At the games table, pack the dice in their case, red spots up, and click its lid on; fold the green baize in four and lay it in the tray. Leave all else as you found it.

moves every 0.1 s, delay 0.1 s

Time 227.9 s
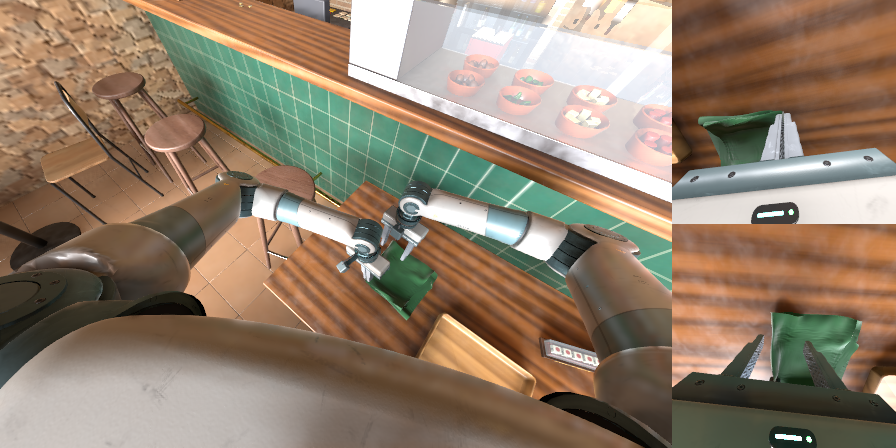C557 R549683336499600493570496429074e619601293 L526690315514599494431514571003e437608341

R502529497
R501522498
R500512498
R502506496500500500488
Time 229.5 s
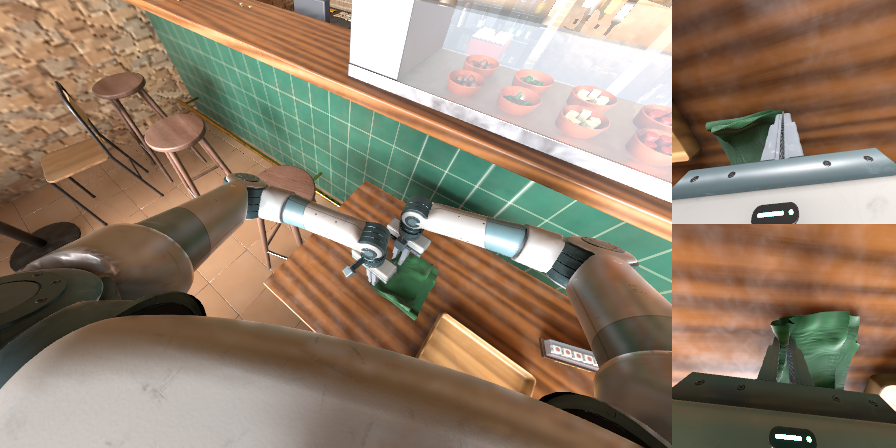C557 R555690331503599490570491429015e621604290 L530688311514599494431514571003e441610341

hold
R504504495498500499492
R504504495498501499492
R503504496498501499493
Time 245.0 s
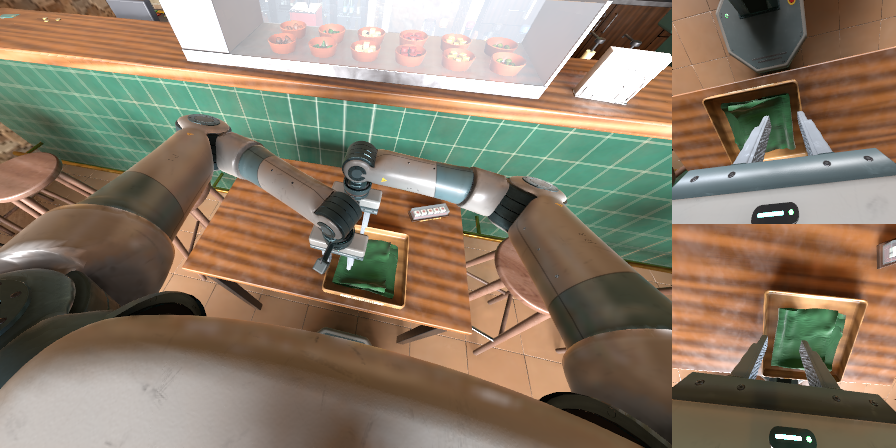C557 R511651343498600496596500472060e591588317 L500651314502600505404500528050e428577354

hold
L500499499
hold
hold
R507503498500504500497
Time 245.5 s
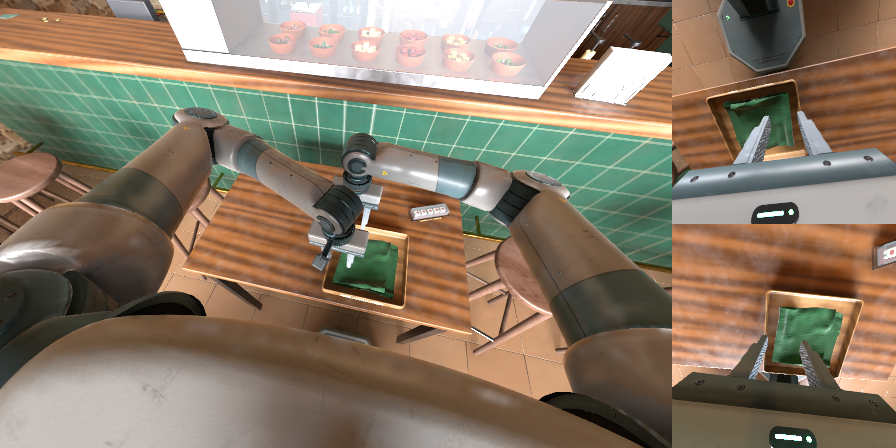C557 R510650343498600495596500472060e591587317 L500650314502600505404500528050e428577355

R515507497500509499500
R529514495501517499500
R539519493501523498500
R548523492502528498500
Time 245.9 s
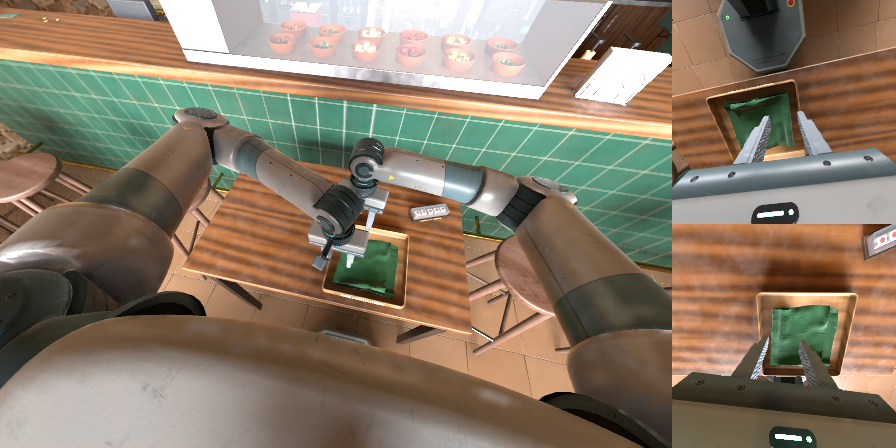C557 R518654342499600496590499456057e598590313 L500650314502600505404500528050e428577355

R551525491501530498500
R552527492502531498500
R549529492502529499500
R540532493502524499500
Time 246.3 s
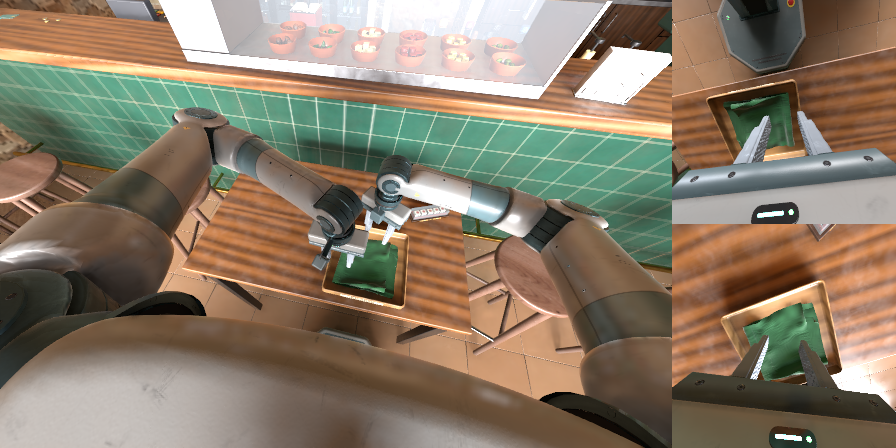C557 R535663339500600498569499428057e611596302 L500650314502600505404500528050e427577355

R528535494501517499500
R516535496
R507532498500504499500
R503521499
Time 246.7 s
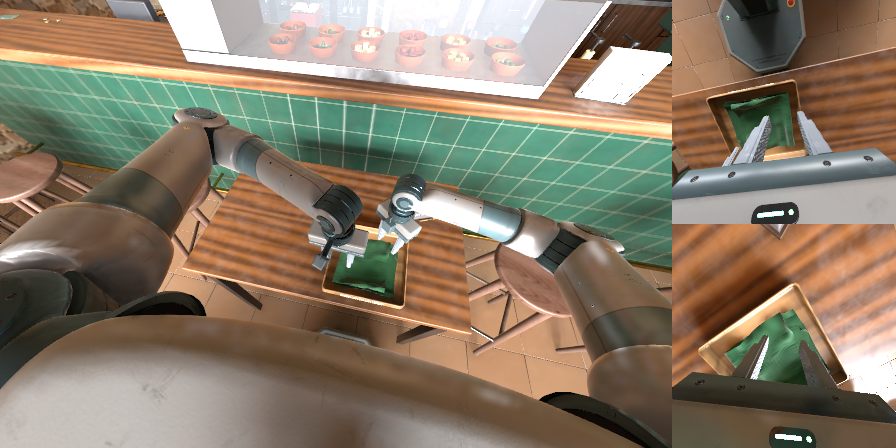C557 R543675338500600499557499418057e615602295 L500650314501600505404500528050e427577355

R500510499
hold
hold
hold
R499508500
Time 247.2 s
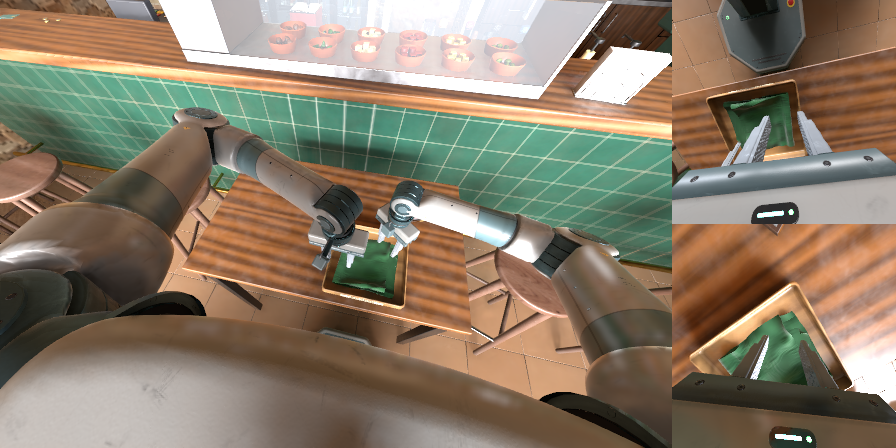C557 R543678338501600499557499418057e615604295 L500650314501600505404500528050e427577355

R499517500
R499525500
R500526500
R505519501
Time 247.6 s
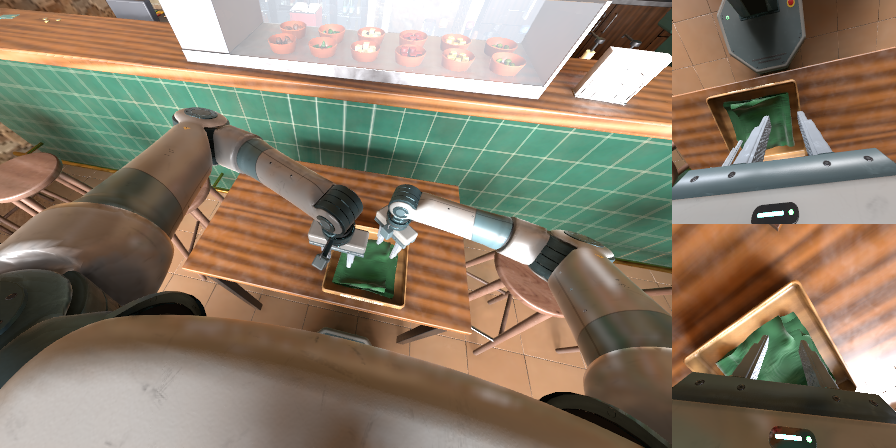C557 R543684338501600499557498418057e613607293 L500650314501600505404500528050e428577355

R510511503
R514504504
R514502504
R510503502
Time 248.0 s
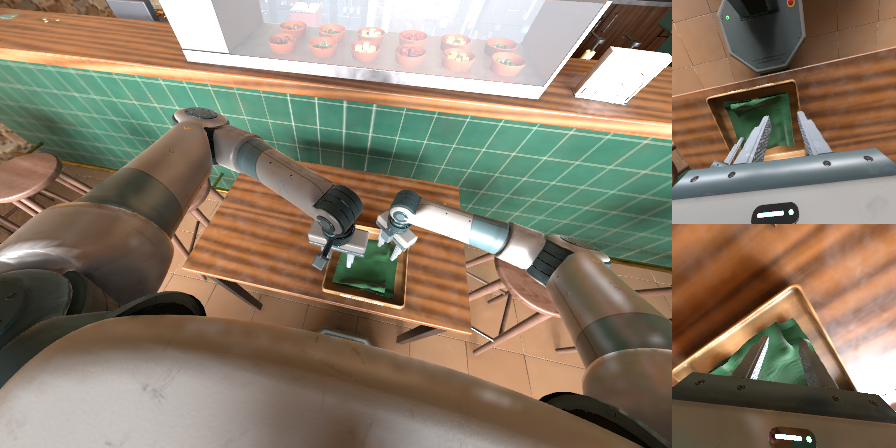C557 R547688339501600499557499418057e615607292 L500650314501600505404500528050e427577355

R505504501
hold
R499502499
hold
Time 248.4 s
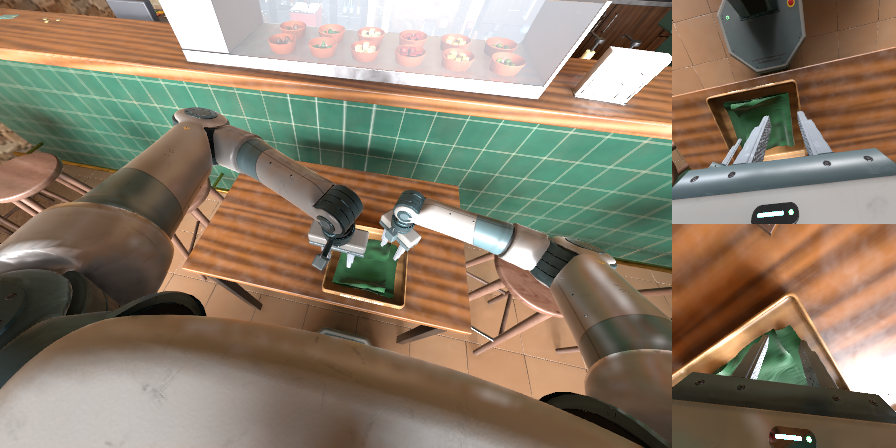C557 R548689340500600499557499418057e615607291 L500650314501600505404500528050e427577355

R500501499
hold
hold
R500501500500501500490
R500501501500501500490
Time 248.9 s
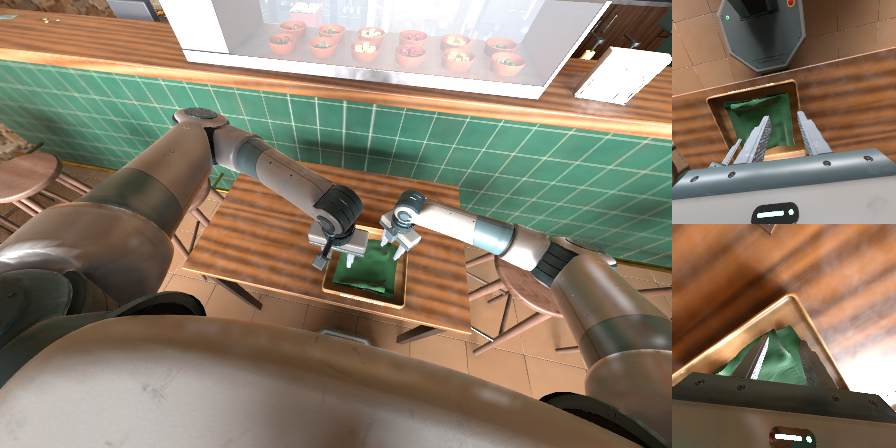C557 R548689340500600499556499417047e616607291 L500650314501600505404500528050e427577355

R500501501500500500490
R500501501500500499490
R500501501500500499497
hold
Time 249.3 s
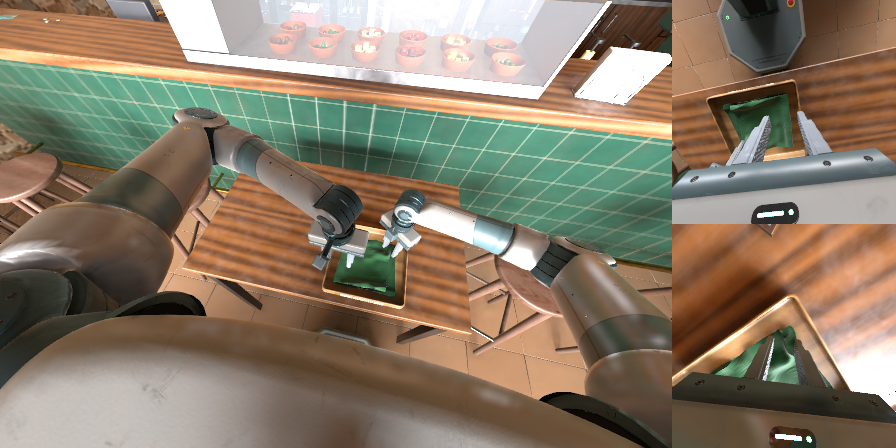C557 R548689341500600499556499417034e615607292 L500650314501600505404500528050e427577355

hold
R500501499500500500490
hold
hold
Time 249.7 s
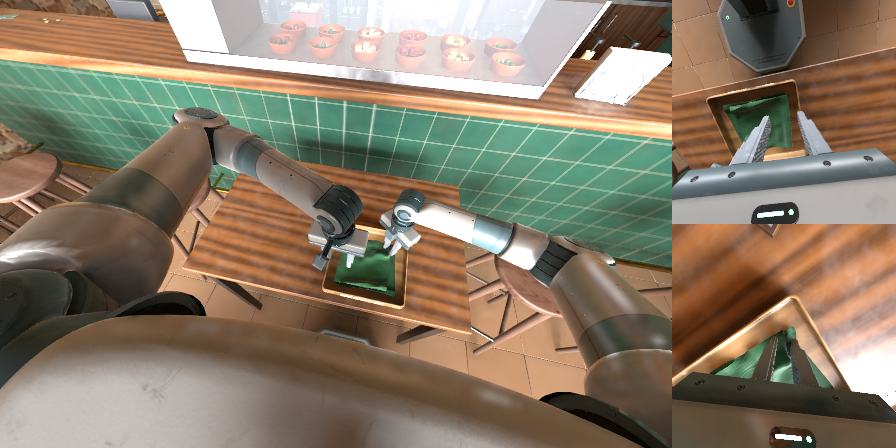C557 R548689341500600499556499417025e615607292 L500650314501600505404500528050e427577355

hold
R500500499e500497503
R500491499
R500481499
R499469499
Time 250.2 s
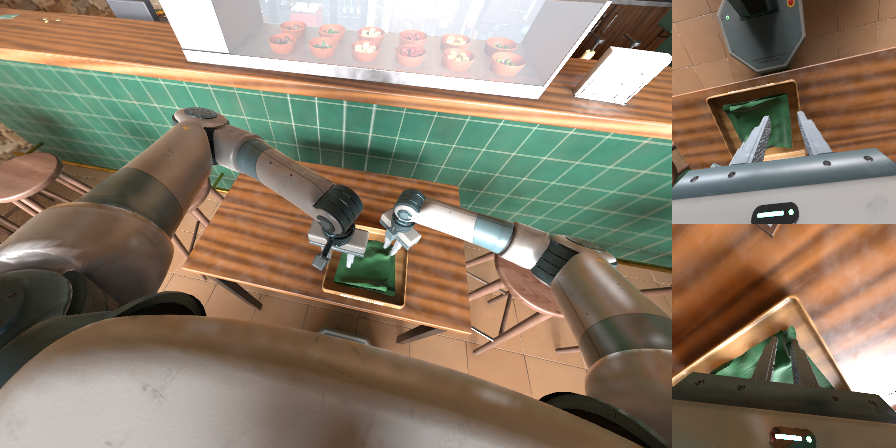C557 R548688341500600499556499417024e616605292 L500650314501600505404500528050e427577355

R499462499
R500462499
R500467499
R500478499
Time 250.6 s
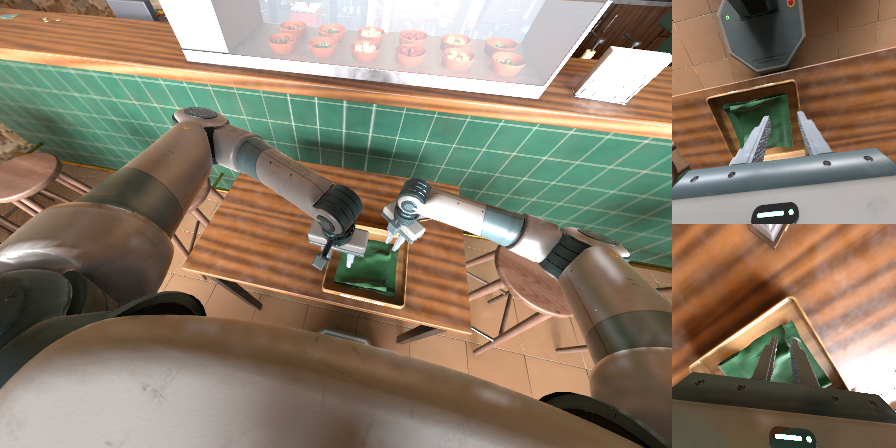C557 R548676341500600499556499417024e618600294 L500650314501600505404500528050e427577355

hold
hold
R500498499
hold
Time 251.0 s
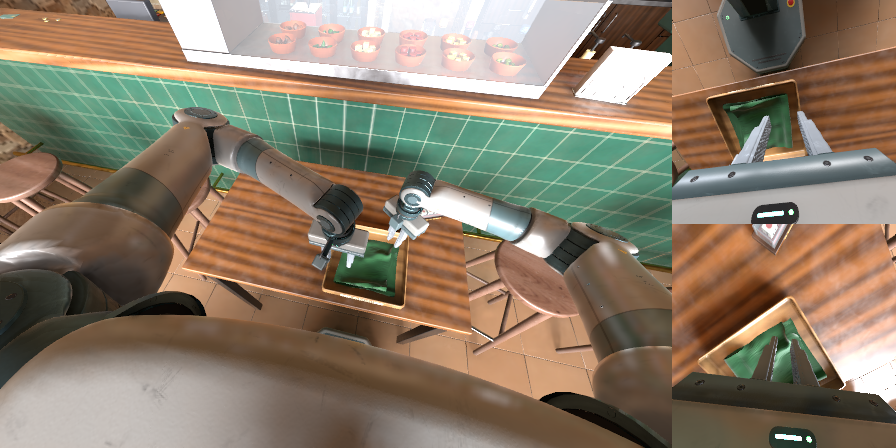C557 R548672341500600499556499417024e619599295 L500650314501600505404500528050e427577355

hold
R500490499500500500516 L508506496500500500495
R500479500500500500536 L518514493499499500500
R504465501 L532525489
R509457502 L541532486498498500500
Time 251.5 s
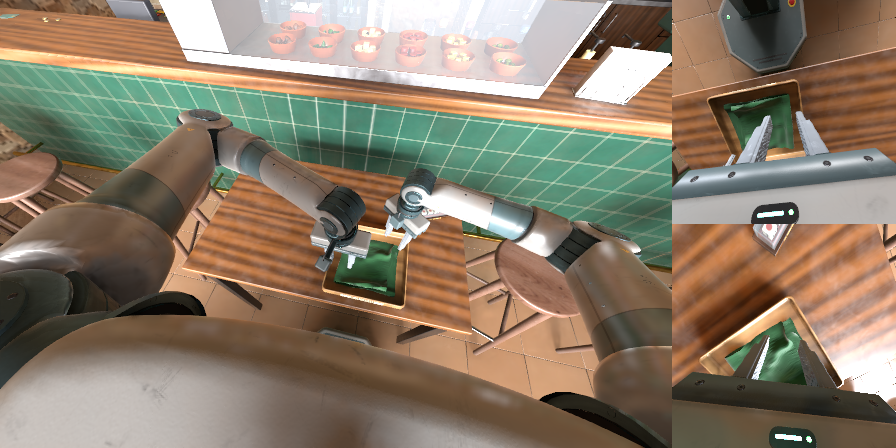C557 R549666341500600499556499417060e620597296 L505654312501600504404500527045e433581354

R517452504 L548536485498498500500
R522451505 L549538484498497501500e548530488
R522458506 L545539485498498500500e544528486
R518468504e512478500 L539539487499498500500
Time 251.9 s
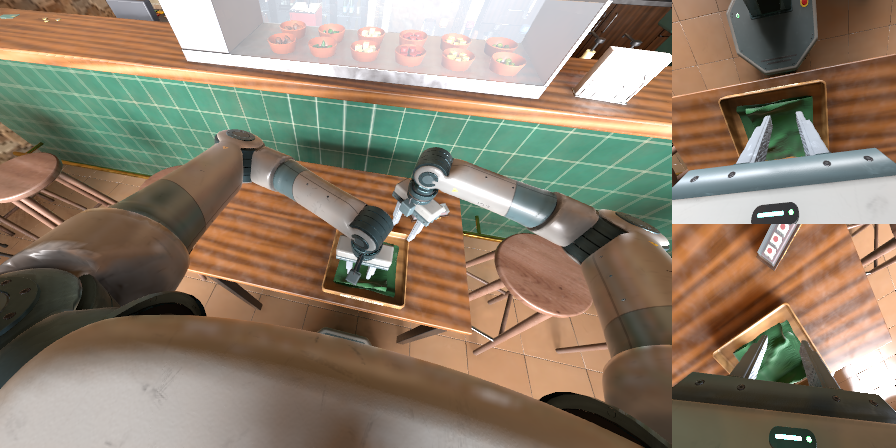C557 R554652343500600499556499417060e625588296 L519665308500600502403499525045e450591350

R510481502 L527538490
R504490501 L517535494500499499500
L507529496
L502523499
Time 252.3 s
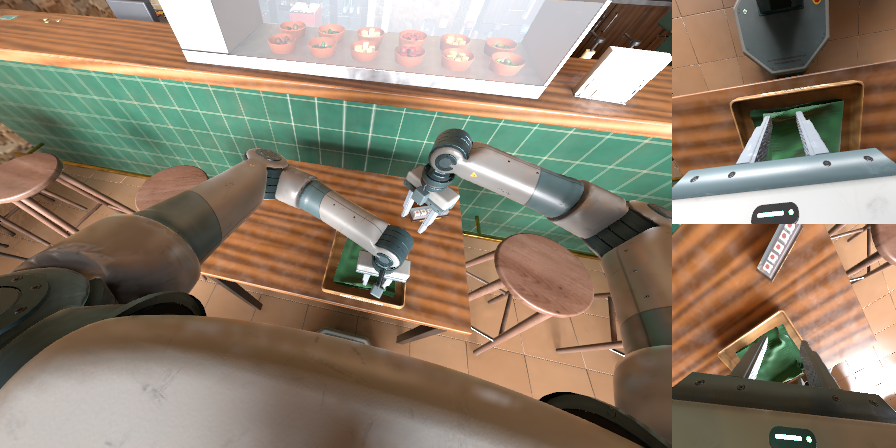C557 R558646344500600499557499417060e627584296 L528679305499600501403499524045e456599345

L500518499
L500516499
L499515499500500500500
L499514499
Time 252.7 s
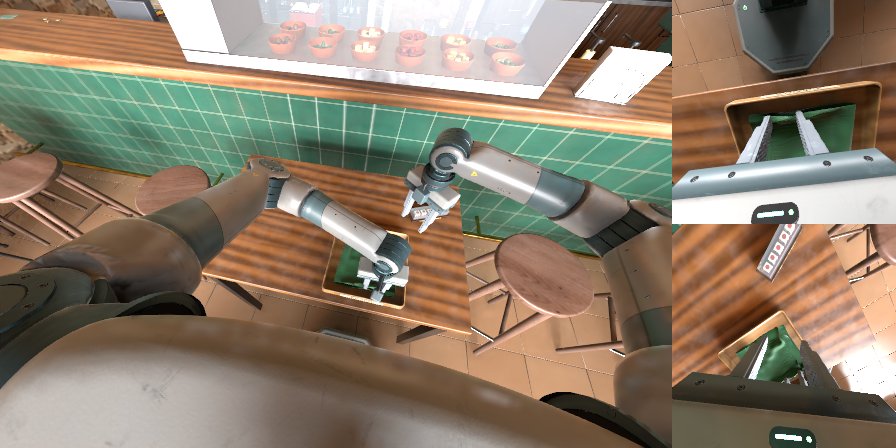C557 R558646344500600499556499417060e627584296 L529685305500600501403500523045e456603343

L499510499
hold
hold
L499499500
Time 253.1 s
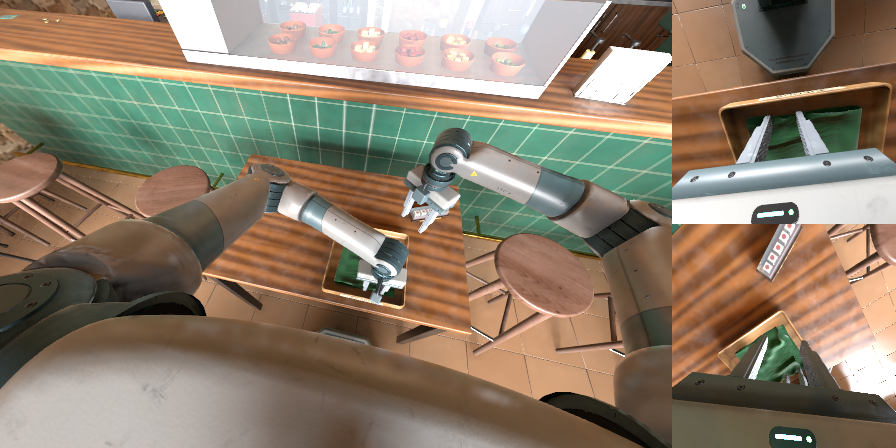C557 R558646344500600499556499417060e627584296 L529689305500600500403500523045e456604342

hold
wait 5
L499488500
L499477500e501486508
L498465500e501480512
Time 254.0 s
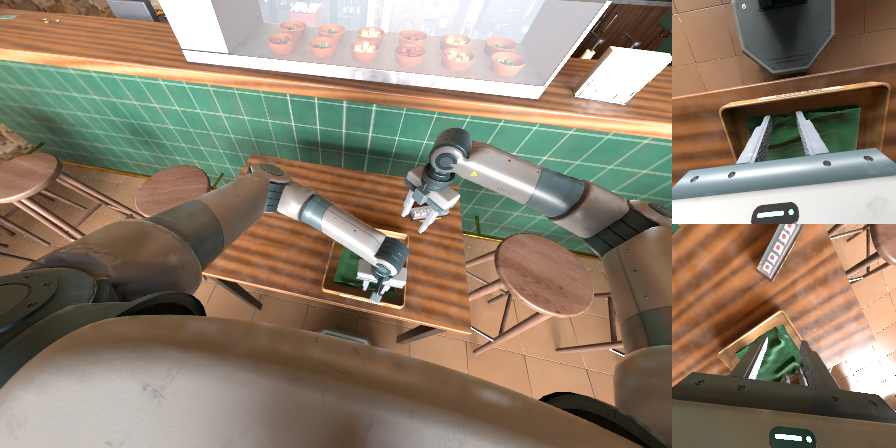C557 R558646344500600499556499417060e627584296 L529686305500600500403500523045e455603343

L497458500500500500515e500477513
L492452502e495473515
L488447505e490470516
L482445508e485466517
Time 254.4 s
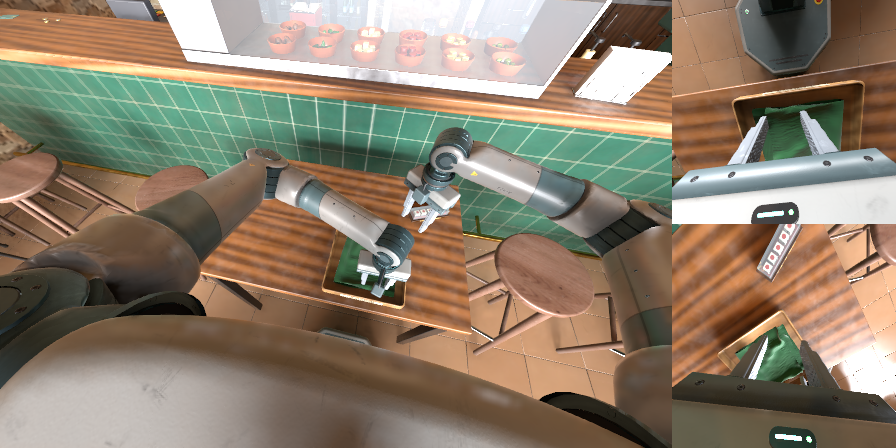C557 R558646344500600499556499417060e627584296 L526668306500600501403500523060e455594348

L479445509e481465517
L480453508
L483463507
L490478504
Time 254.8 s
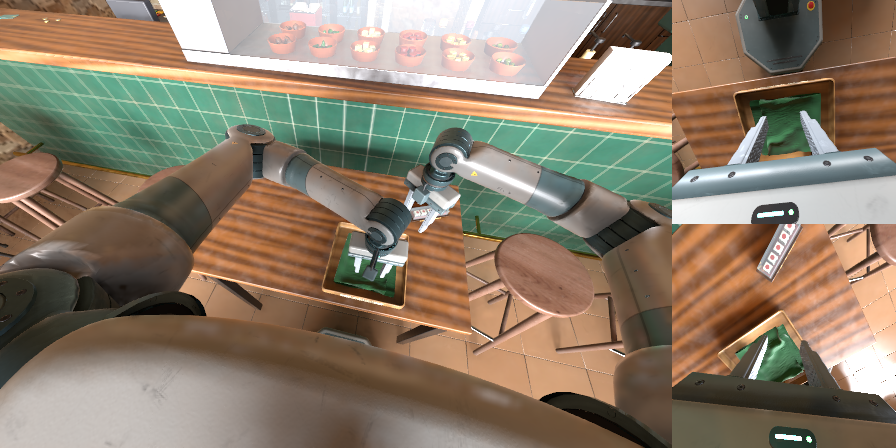C557 R558646344500600499556499417060e627584296 L521652309500600501403500523060e449583353

L495489502
R499499499
hold
hold
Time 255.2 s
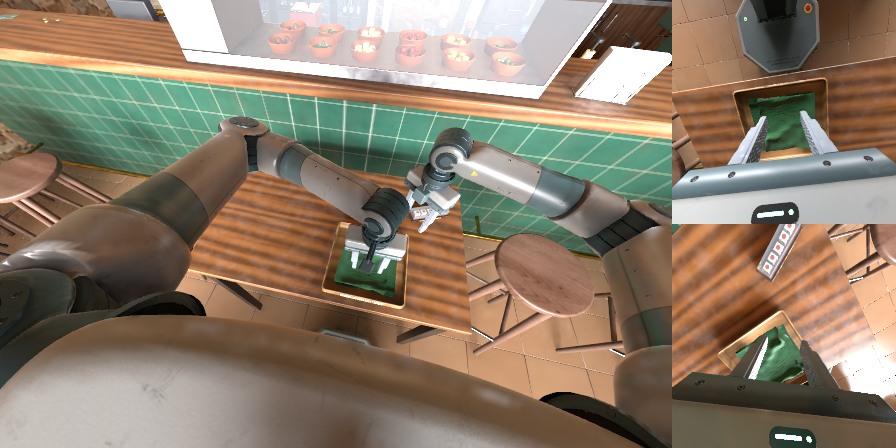C557 R558646344500600499556499417060e627584296 L520651310500600500403500523060e448581354

hold
hold
hold
hold
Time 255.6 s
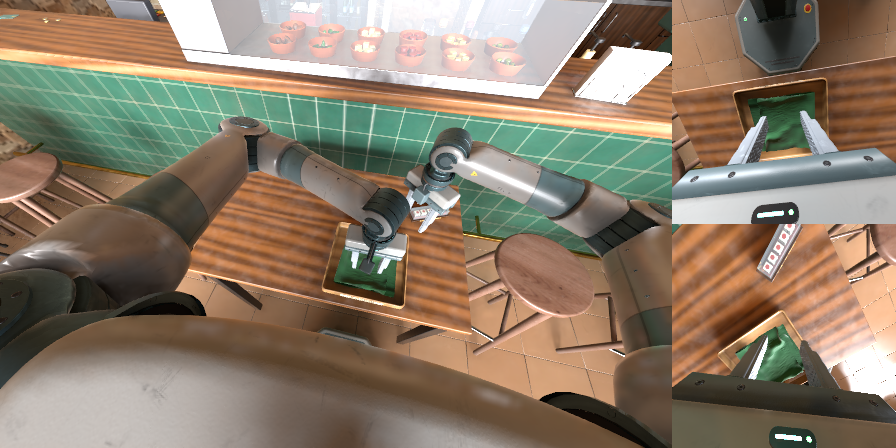C557 R558646344500600499556499417060e627584296 L520651310500600500403500523060e448581354

hold
hold
hold
hold
